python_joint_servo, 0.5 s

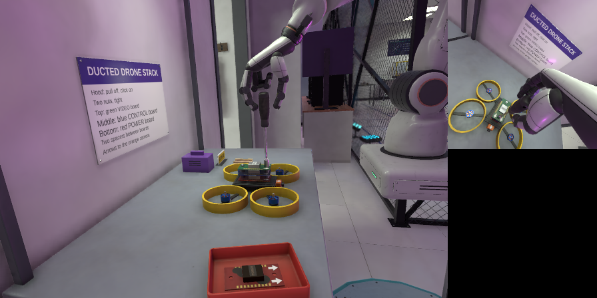R joints -9 -23 131 -19 42 3, 489 71 1143, 0 0 -100, 100 2 0, 46, tips 21 33 176, 34 100 178, 8 100 178, -14 57 94, -30 56 85. Torso joints 562. Base. Camera 383 887 1215, 28 -93 -25, -96 -27 -8
arm.servo_j([-0.159, -0.400, 2.283, -0.337, 0.728, 0.045])
arm.gripper.move(0.046)
arm.move_thumb(0.021, 0.033, 0.176)
arm.move_index(0.034, 0.100, 0.178)
arm.move_middle(0.008, 0.100, 0.178)
arm.move_ring(-0.014, 0.057, 0.094)
arm.move_little(-0.030, 0.056, 0.085)
torso.move(0.562)
base.move(0.000, 0.000, 0.000)

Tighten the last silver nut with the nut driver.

arm.servo_j([0.025, -0.351, 2.246, 0.228, 0.807, -0.932])
arm.move_thumb(0.021, 0.032, 0.176)
arm.move_middle(0.008, 0.101, 0.178)
arm.move_ring(-0.014, 0.057, 0.093)
arm.move_little(-0.030, 0.055, 0.084)
